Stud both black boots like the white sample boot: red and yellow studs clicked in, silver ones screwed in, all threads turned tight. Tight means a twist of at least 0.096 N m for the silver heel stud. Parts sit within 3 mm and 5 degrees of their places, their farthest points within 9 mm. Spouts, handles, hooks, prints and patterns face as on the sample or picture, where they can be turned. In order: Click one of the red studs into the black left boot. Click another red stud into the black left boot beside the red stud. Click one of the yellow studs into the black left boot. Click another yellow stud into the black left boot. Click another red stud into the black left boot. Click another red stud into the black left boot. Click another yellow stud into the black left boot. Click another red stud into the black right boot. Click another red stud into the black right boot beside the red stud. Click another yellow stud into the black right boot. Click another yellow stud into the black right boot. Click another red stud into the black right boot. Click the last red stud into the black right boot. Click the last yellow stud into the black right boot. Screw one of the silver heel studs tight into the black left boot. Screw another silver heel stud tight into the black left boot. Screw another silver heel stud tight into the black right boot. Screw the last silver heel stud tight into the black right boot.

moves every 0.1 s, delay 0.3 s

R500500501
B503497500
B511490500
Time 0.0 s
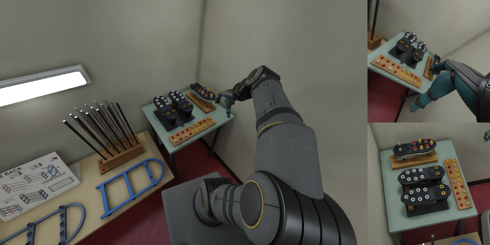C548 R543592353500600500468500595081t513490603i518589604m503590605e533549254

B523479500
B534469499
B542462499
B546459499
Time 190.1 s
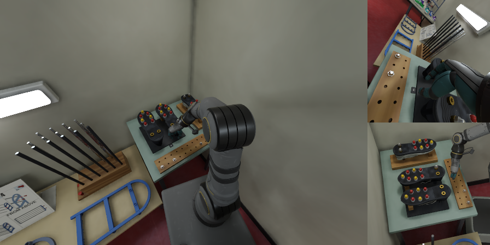C548 R488645345500600501401500485014t512521604i513558605m505536562e522550291

R497527469500478500500e488505509
R498530477500481500500
R499530487500486500500
R500522495500492500500
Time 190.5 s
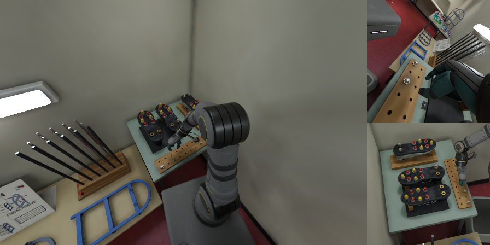C548 R487654333500600500409500458014t512521604i513558605m505536562e520551294

hold
hold
hold
hold
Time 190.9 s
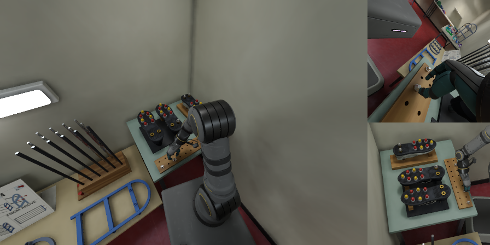C548 R486663328500600500417500444014t512521604i513558605m505536562e516554299

hold
R500500501
R500500502
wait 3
R501506501
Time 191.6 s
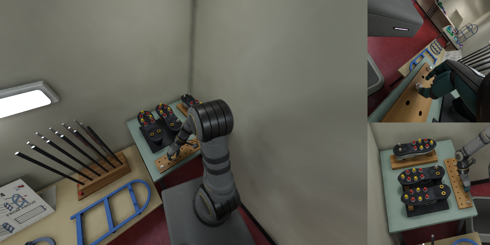C548 R486663329500600500417500444014t512521604i513558605m505536562e516554300

R501513501
R501518501
R501517500t500503500i499497500
R501511500t500505500i499495500
Ri500495500
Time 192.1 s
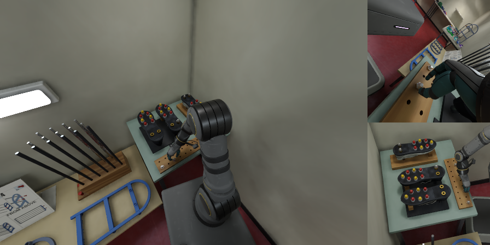C548 R486666329500600500417500444014t512521604i513558605m505536562e515556303

R500501501t500504500i500494500
R500500501500499500500t500504500i501494500
Rt500502499i500497499
R500500500500500500500t501507498i501494498m500500499
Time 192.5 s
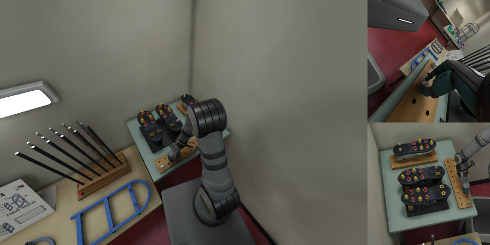C548 R487670329500600500417500444008t513525605i513554606m505536562e515557305

Rt501511496i502489496m500500497
Rt501512496i502488496
Rt501512497i502488496m500500497
Rt501512497m500500497
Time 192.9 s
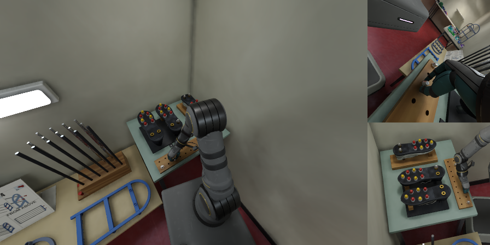C548 R486670329500600500417500444006t513525604i513552606m505537562e514557305

hold
R501498501m500500497
R501490500
R501480502
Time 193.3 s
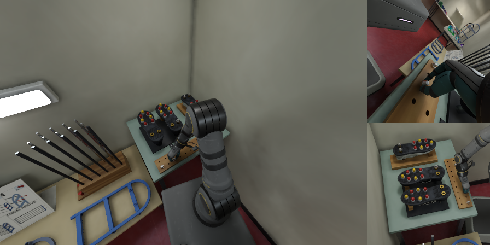C548 R486670329500600501417500444005t513527604i513552605m506537558e515557305

R500465507500502500500m500500498
R499455515499504500500
R497451528499506500500
R496453539500506500500m500501498
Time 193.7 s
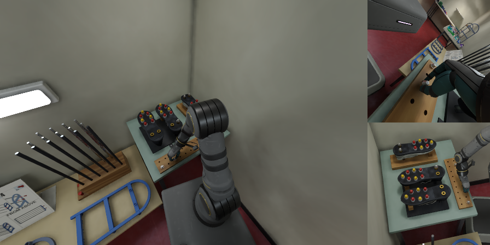C548 R487666329500600501417500444005t513527604i513552605m506537555e516555301

R496455547500506500500
R496457550500507500500
R496457551500507500500
R496459552500507500500
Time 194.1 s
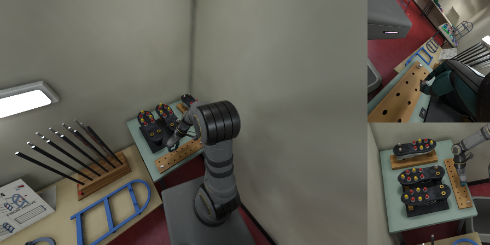C548 R485649339500600500414500450005t513527604i513552605m506537553e519552297

R496465553500506500500
R496474552500506500500
R496493542500505500500
R498509528
